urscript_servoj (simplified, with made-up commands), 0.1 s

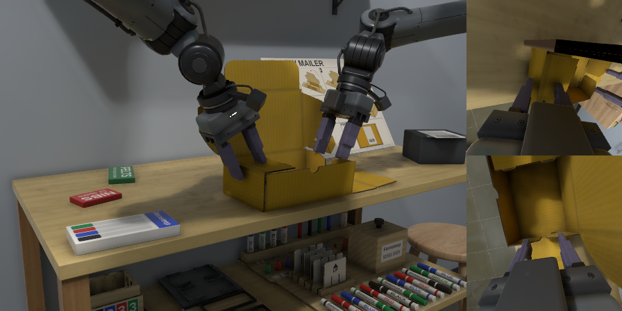R joints 20 43 -54 108 -63 -34 33, 324 -119 76, 3 35 -94, 100 -1 3, 55. L joints 38 46 -80 107 -47 -22 129, 322 92 72, 0 -44 -90, 1 -90 44, 45. Torso joints 551. Base. Camera -326 535 254, 83 -52 -21, -54 -84 0
right: servoj([0.3474, 0.7423, -0.9499, 1.8846, -1.0972, -0.5980, 0.5739])
right: rq_move(106)
left: servoj([0.6587, 0.7956, -1.4006, 1.8635, -0.8217, -0.3884, 2.2435])
left: rq_move(132)
set_torso([0.551])
set_base([0.000, 0.000, 0.0000])

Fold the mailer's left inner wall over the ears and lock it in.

right: servoj([0.3407, 0.7422, -0.9561, 1.8812, -1.0864, -0.6083, 0.5630])
right: rq_move(105)
left: servoj([0.7100, 0.6970, -1.4284, 1.8471, -0.9869, -0.5422, 2.3920])
set_base([0.000, 0.000, -0.0001])
